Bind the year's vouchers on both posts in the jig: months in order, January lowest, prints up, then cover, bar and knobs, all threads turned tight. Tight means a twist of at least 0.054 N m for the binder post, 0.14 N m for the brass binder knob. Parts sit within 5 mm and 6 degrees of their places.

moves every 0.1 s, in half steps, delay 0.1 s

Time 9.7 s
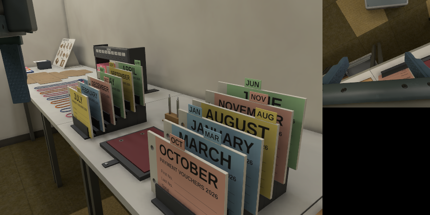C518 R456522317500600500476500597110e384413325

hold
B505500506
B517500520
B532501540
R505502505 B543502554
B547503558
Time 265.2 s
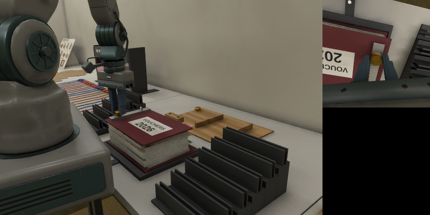C518 R464563437500600500428500569024e451423405

R500500498498610500500
R500500498500610500500
R500500498498610500500
R500500500498610500500
R500500498498610498500
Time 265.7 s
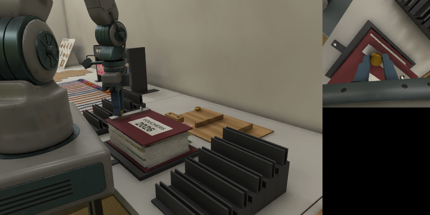C518 R464563437500600500524500597024e444424408

R500500498498610498500
R500500498500610500500e457510516
R500500500500610500500
R500500500500612500500
R500500500500612498500
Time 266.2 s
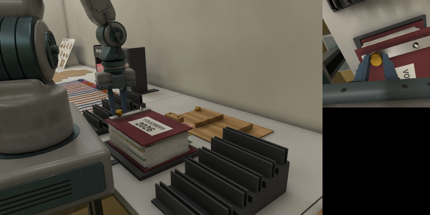C518 R464563437500600500596500528024e433426412

R500500500500602498500
R500500500500564500500
hold
hold
hold
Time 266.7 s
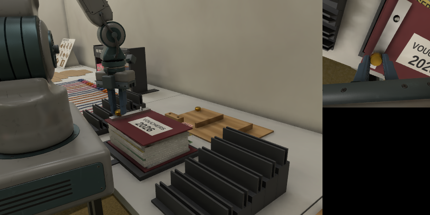C518 R464563437500600500591500459024e426428415

R500500500500500500510
R502500500500500500509
hold
hold
R498500498500476500500
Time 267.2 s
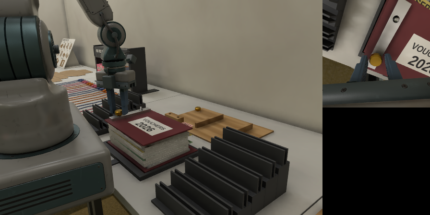C518 R464563437500600500591500459033e426429415

R500500498500430500500
R500500500500400500500
R500498500500390500500
R500498500500388500500
R500500500500388502500
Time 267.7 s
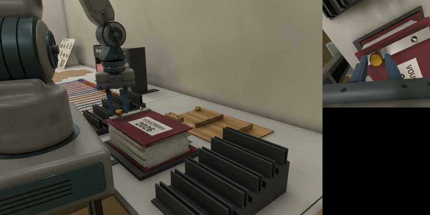C518 R464563437501600499594500533033e432426412

R500500500500390502500
R500500500500390500500
R500500498500390500500
R500500498500390502500
R502500500500390502500
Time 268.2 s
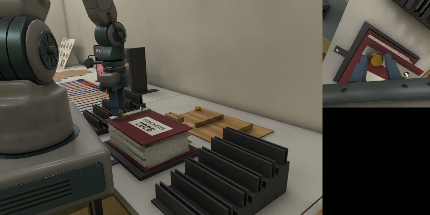C518 R464563437500600499519500598033e442424409

R500498500500390500500
R500498500500388500500
R500500500500388500500
R500500500500390502500
R500500500500390502500
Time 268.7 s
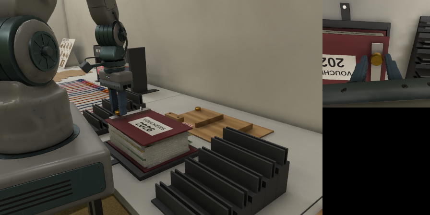C518 R464563437500600500424501565033e450424406

R500500500500390500500
R500500500500390500500
R500500500500390500500
R500500498500390500500
R500500498500390500500
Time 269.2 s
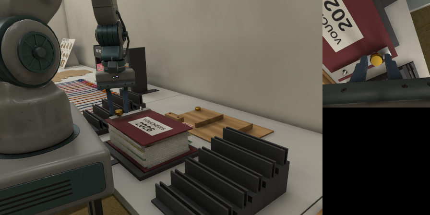C518 R464563437500600500405500468033e458424403

R500500500500390500500
R500500500500390502500
R500500500500390502500
R500500500500390500500
R500500500500390500500
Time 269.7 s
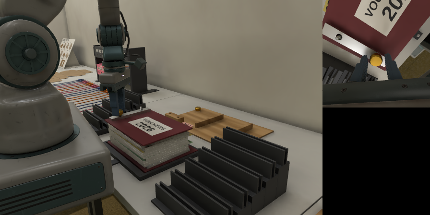C518 R464563437500600499480499402033e467425400

R500500498500390500500
R500500500500390500500
R500500500500388500500
R500500500500388502500
R500500498500390502500e538514485
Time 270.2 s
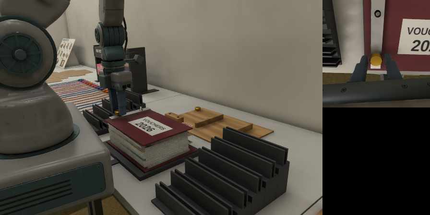C518 R464563437501600499575499434033e477428397

R500500498500390502500
R500500500500414500500
R502500500500458500500
R500500500
hold
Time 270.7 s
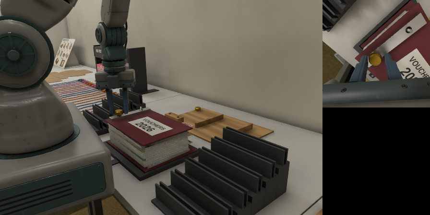C518 R464563437500600499600500499033e485431393

R500500500500502500467
R500500500
hold
hold
hold
hold
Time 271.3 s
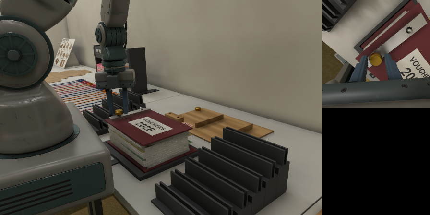C518 R464563437500600499600500498025e485431394

hold
hold
R500500500500524500500
R500500500500570500500
R500500500500600500500
R500500500500610500500
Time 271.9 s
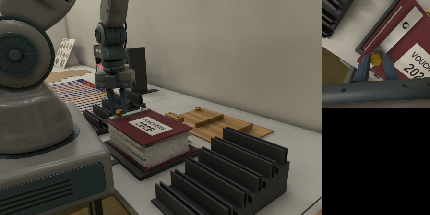C518 R464563437500600499597499475025e483430395

R500500500502612500500
R500500500500612498500
R502500500500610498500
R502500498500610500500
R502500498500610500500
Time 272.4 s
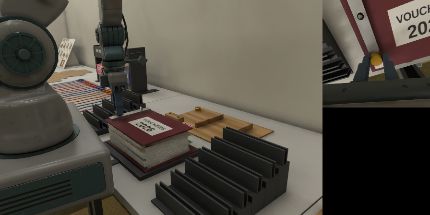C518 R464563437500600499527499404025e472426398

R500500498500610498500
R500500498498612498500
R502500498498612498500
R502500498500610498500
R500500498500610498500
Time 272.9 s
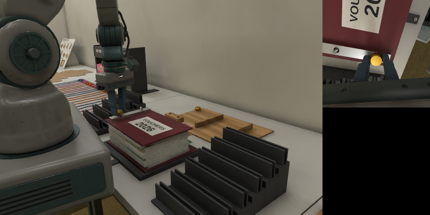C518 R464563437500600499430499428025e463424401

R502500498500610500500
R502500498498610498500
R500500498498612498500
R500500498500612498500
R500500498500610498500
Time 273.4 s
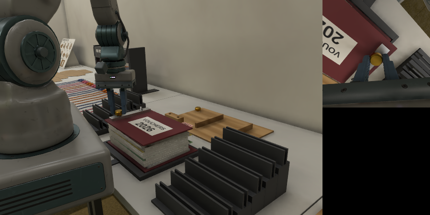C518 R464563437500600499403500524025e455424404

R500500498498610498500
R500500498498610500500
R500500498498610500500
R500500498498610498500
R500500498498610498500
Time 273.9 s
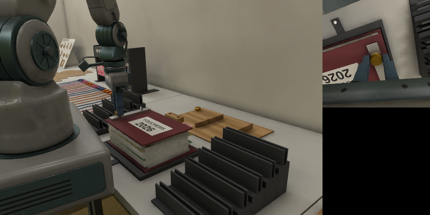C518 R464563437500600500472500596025e448424407

R500500498498610500500
R500500498498612500500
R500500498498612500500
R500500498500612500500
R500500500500614500500e457510516
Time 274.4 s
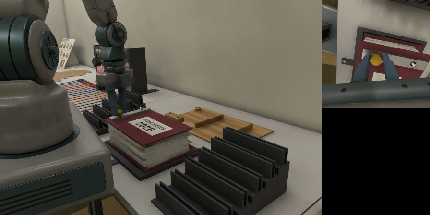C518 R464563437500600499568500573025e439425410

R500500500500614498500
R500500500500614498500
R500500498500614500500
R500500498500588500500
R500500500500546500500
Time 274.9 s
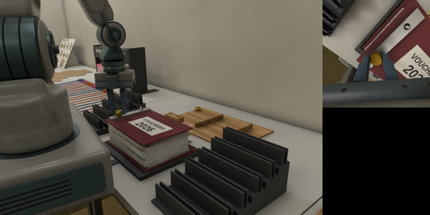C518 R464563437500600500598500478025e428428414

hold
hold
R502500500500502500510
hold
hold
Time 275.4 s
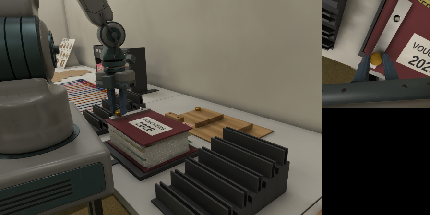C518 R464563437500600500591500460030e427428414

hold
hold
hold
R500490500
R502478502500498500500
R514466514500490500500
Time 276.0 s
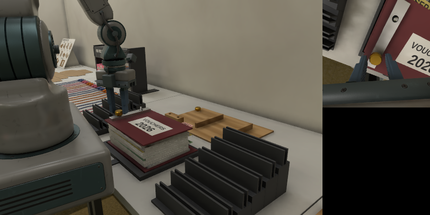C518 R464562437500600500591500459035e426428414

R532462531500484500503
R552470549500474500500
R566482564500466500500
R573490573500464500500
R575496573500462500500
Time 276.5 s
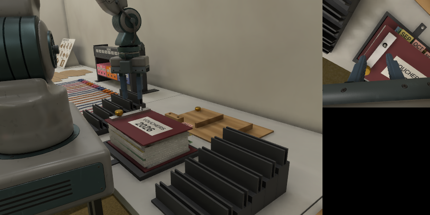C518 R477554449500600500598500480038e429428415

R575504573500462500500
R575514573500462500500
R573520571502462498500
R573524571502462498500
R573524571502462500500
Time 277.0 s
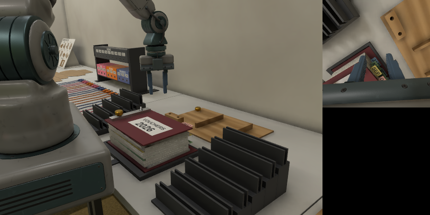C518 R497557469500600499599500516038e441439429

R573524573500462500500
R573524573502462500500
R571524570502460500500
R573524571502462500500
R571526570502462500500
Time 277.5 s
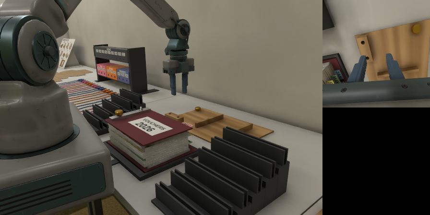C518 R516564489500600499586501551038e458456440

R566534564500462498500
R557542556500462498500
R548550549502462500500
R541552540502466500500
R528542528502474500500
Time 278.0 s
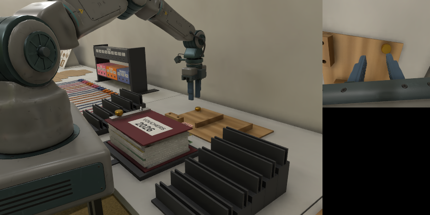C518 R532575504500600499563501578038e475480445

R516526518502484498500
R507512509502492498500
hold
hold
hold
